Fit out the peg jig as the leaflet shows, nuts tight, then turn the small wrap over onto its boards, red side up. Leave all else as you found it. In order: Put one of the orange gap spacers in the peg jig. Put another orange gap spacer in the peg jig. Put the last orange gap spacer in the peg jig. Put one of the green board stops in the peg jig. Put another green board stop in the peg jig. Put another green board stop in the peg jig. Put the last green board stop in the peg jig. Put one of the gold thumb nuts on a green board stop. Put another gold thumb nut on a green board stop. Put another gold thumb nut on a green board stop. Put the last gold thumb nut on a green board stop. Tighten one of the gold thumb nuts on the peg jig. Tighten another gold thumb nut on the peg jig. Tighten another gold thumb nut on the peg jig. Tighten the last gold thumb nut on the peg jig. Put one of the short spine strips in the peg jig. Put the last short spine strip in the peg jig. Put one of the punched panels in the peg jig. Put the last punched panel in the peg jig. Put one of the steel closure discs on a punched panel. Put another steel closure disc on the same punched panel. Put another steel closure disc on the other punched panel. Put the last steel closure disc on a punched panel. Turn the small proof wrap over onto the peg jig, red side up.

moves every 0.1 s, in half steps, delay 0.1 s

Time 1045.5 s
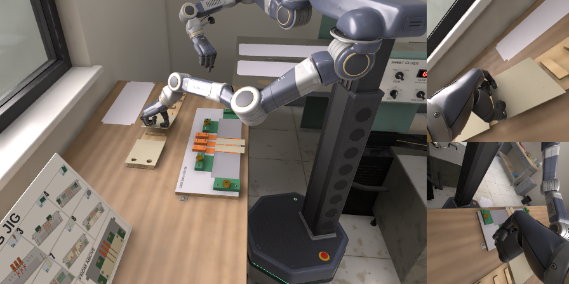C537 R496648571500600500564500423000t521544581i518548625m506544575r491540567l477539560e540581627 L445683513500600500599500487019t517477607i517431608m506456569r490459562l479460556e529625455

L502498498
hold
hold
L502478500
L504458496
L515440487e494486471
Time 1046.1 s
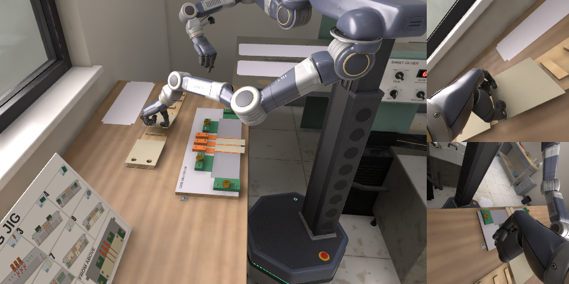C537 R496648571500600500564500423000t521544581i518548625m506544575r491540567l477539560e540581627 L445680513500600500599500487019t516477607i517431608m506456568r490458561l479459555e528624454

L528434476e500490456
L550456454e517512437
L570486435e536532423
L576500428500498498500t500496498i500505499m500500499r499500499l500500499e549540422
L576500428t501494497i501507498r499500498e554538428
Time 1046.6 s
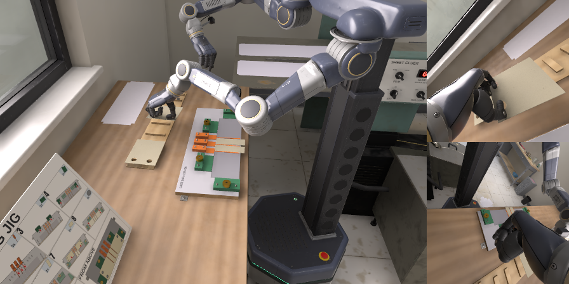C537 R496648571500600500564500423000t521544581i518548625m506544575r491540567l477539560e540581627 L455669504500600500599500487019t516477607i517431608m506456568r490458561l479459555e532627440

L578500430e562536435
L578502430500500498500t501493497i502509497m500499498r500499498l500500498e567536439
L578502430e573534444
L578502430500498498500t500492497i501510496m500499497r500499498l500499498e578530450
L576500430e586528455
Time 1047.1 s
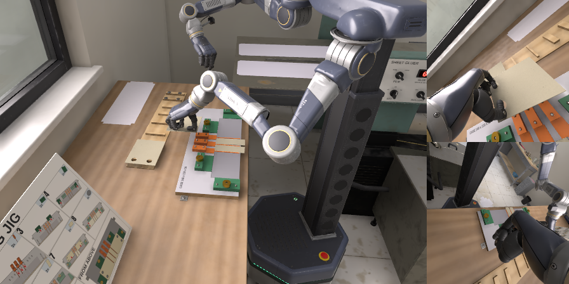C537 R496648571500600500564500423000t521544581i518548625m506544575r491540567l477539560e540582627 L476669485500600500599500489019t517477607i518431608m506455566r490458558l478459553e551637421

L576500428e591526461
L578502428e597522466
L578502430t500491497m500500499r500499499l500500499e601518470
L578502430500498498500e604510476
L576504432e608502481
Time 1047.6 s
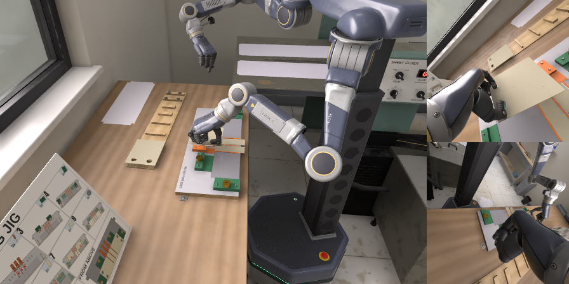C537 R496648570500600500564500423000t521544581i518548625m506544575r491540567l477539560e540582627 L497669465499600500599501490019t517477607i517431608m506455564r490457557l478458552e578644411

L569516437e608494485
L559530447e599488490
L537536467e566490497
L517534487500500500500e532496501
L504522496
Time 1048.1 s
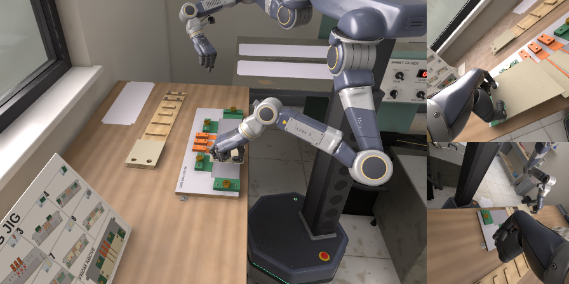C537 R496648570500600500564500423000t521544581i518548625m506544575r491540567l477539560e540581627 L513675450500600501600500490019t516477607i517431608m506455563r490457556l478458551e605643408

hold
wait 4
L502500500
hold
L502500500
hold
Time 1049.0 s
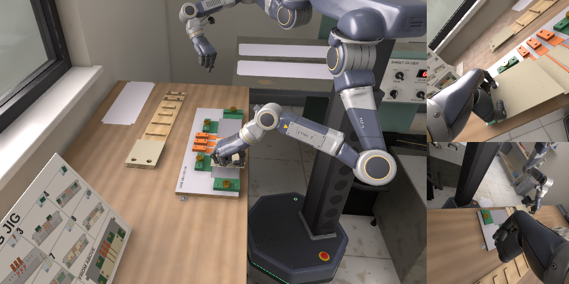C537 R496648570500600500564500423000t521544581i518548625m506544575r491540567l477539560e540582627 L513678450500600500600500491019t516477607i517431608m506455563r490457556l478458551e606643408

hold
L502510496506500498500
L505522492512500499500
L507528491512500499500
L507528493510500499500
L504524496506500500500
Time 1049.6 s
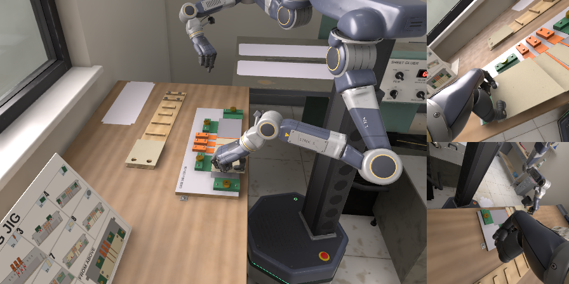C537 R496648570500600500564500423000t521544581i518548625m506544575r491540567l477539560e540582627 L514683449501600508600500490019t516477607i517431608m506455563r490457556l478458551e609642408

L502518498
L502510500
hold
hold
hold
L502504498502498500500
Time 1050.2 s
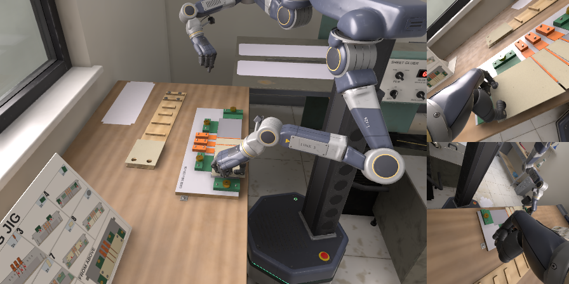C537 R496648570500600500564500423000t521544581i518548625m506544575r491540567l477539560e540582627 L514686449501600510600500491019t516477607i517431608m506455563r490457556l478458551e611642409

L500508498
L500510500e496496496
L502508502e495492490
L504504504e493490487
L503502506e491492489
